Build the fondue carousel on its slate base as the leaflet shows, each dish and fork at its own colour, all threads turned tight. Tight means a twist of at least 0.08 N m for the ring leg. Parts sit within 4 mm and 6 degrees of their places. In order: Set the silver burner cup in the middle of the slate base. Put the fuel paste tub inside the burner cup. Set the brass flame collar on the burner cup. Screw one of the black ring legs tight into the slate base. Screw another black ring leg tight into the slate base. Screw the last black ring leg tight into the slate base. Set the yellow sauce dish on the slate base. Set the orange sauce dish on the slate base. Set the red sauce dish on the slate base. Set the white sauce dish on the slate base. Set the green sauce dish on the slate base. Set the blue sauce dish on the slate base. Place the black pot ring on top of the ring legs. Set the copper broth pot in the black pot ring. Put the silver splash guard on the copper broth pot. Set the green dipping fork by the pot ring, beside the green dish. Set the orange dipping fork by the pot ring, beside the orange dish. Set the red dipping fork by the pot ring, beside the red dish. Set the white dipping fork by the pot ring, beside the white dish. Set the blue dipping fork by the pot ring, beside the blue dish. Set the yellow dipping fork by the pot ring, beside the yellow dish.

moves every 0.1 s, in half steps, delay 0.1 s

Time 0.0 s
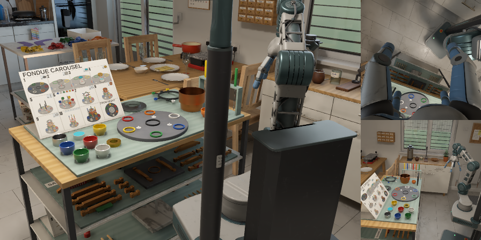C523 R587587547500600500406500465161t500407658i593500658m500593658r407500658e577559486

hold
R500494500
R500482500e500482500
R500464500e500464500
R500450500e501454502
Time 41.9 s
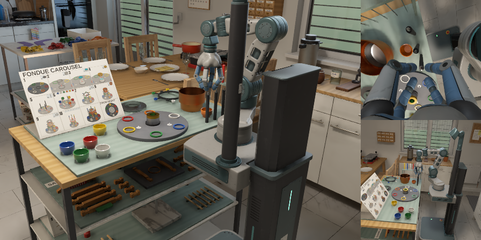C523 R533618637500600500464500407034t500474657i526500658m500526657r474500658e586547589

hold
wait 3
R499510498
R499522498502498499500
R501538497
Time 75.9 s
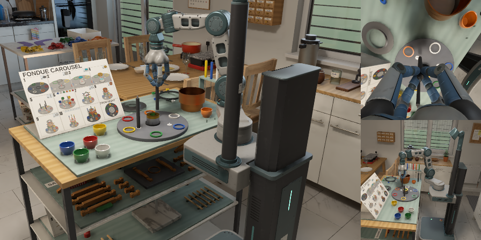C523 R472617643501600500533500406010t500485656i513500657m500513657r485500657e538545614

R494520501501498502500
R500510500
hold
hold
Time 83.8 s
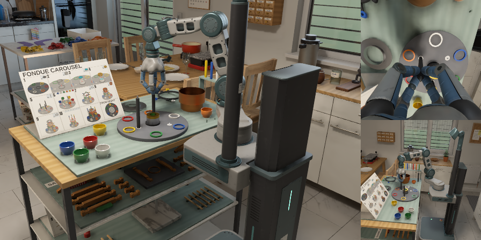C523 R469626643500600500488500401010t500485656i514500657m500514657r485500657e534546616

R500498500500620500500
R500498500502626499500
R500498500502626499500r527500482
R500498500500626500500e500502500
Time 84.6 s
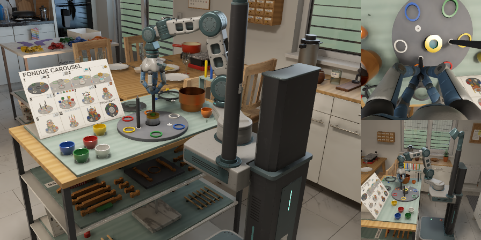C523 R469626643500600500404500528010t500485656i514500657m500514657r485500657e533545615

R502498499500626500500
R500496500500626500500
R502496499500626500500e500498500
R502496499500626500500
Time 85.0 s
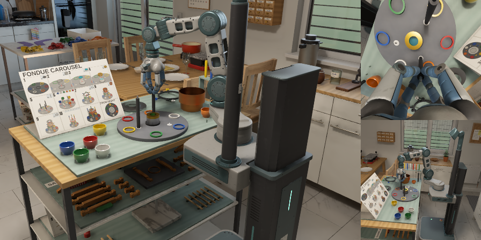C523 R469626643500600500462500593010t500485656i514500657m500514657r485500657e532544613

R502496499500624500500
R499496498500624500500
R499496498500626500500
R499496498500626500500
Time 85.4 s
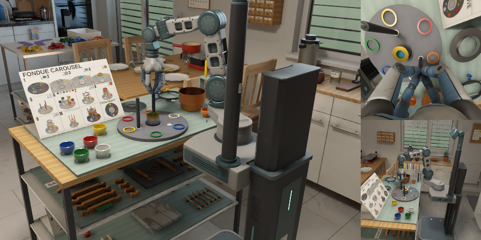C523 R469626643500600500548500587010t500485656i514500657m500514657r485500657e532544612

R499496498500626500500
R499496498501626502500t500513493i478500487m500478487r521500487
R499496498501624502500t500504498i492500496m500492496r508500496e498498492
R499496498500616500500t500499500i501500500m500501500r499500500
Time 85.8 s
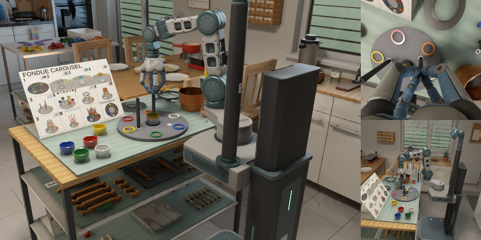C523 R469626643500600500599500516010t500485656i514500657m500514657r485500657e531543610

R499496498500576500500t500497500i503500500m500503500r497500500
Rt500496500i504500500m500504500r496500500
Ri503500499m500503499
R500500500500500500500t500499500
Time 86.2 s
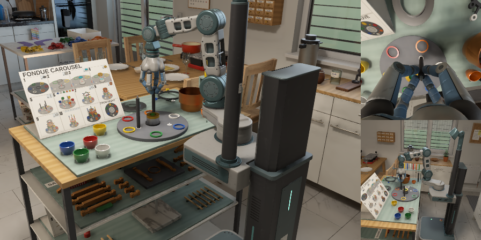C523 R469626643500600500596500472018t500481657i518500658m500518658r482500657e530543609

R501502502i503500500m500503500r498500500
R501500502500474500500t500499500i502500500
R501500502500428500500r498500500
R500500500500392500500t500498501i501500500
R500500500500380500500
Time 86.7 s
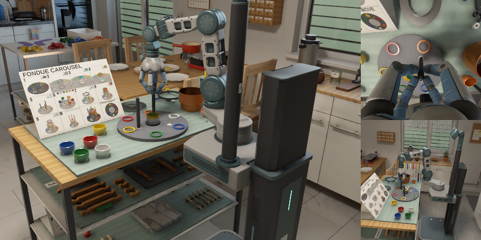C523 R469626643499600500600501494022t500480657i521500657m500521658r480500657e530543609

R500500500500378500500
R500500500500378500500
R500500500500378500500
R500500500500378500500
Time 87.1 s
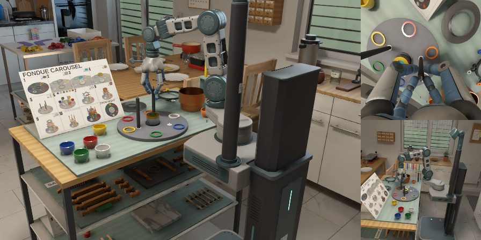C523 R469626643500600500569500572023t500479658i521500658m500521658r479500657e531543611

R500500500500378500500e507506514
R500500500500378500500
R503500501500378500500
R500500500500378500500
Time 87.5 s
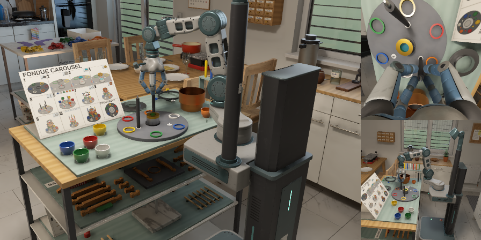C523 R469626643500600500489500599023t500479658i522500658m500521658r479500657e532544613

R500500500500378500500
R500500500500378500500
R500500500500378500500
R499500498500378500500
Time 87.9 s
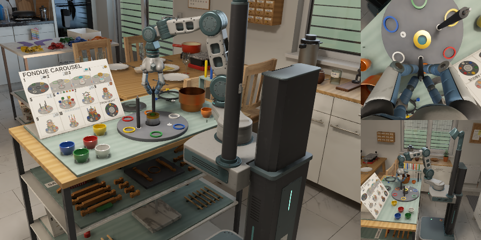C523 R469626643500600500417500556023t500479658i522500658m500521658r479500657e533545614

R500500500500378500500
R500500500500378500500
R500500500502378499500
R500498500502378499500
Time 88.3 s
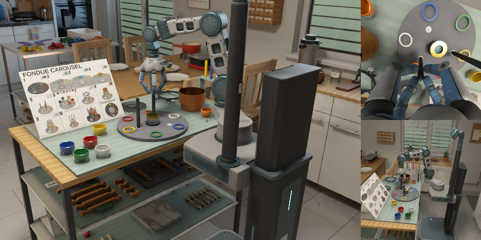C523 R469626643500600500404500472023t500479658i522500658m500521658r479500657e533545615

R500498500500378500500t500505500i495500500m500495500r505500500
R500500500500378500500
R500502500500404500500t500505500i495500500m500495500
R500500500500452500500t500505500i495500500m500495500r505500500
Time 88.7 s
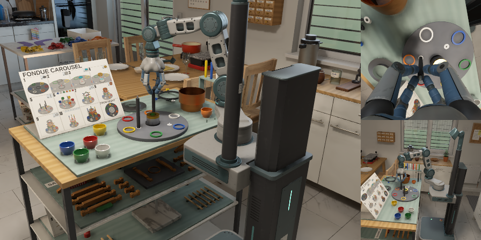C523 R469626643500600500460500408017t500482658i519500658m500518658r481500657e534546615

R500500500500486500500t500503500i495500500m500495500r505500500
Rt500500499i499500500m500499500r502500500
Rt500508495i489500493m500488493r510500494
R500500500500508500500t500516491i478500486m500478486r521500487
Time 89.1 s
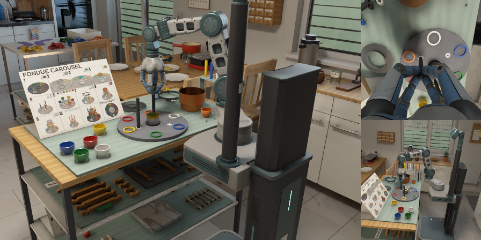C523 R469626643500600500481500402013t500484658i516500659m500516659r484500658e534546615

R500500500500550500500t500521488i470500480m500470480r528500481
R500498500500594500500
R500498500500616500500t500519489i472500482e501500502
R500498500500622500500
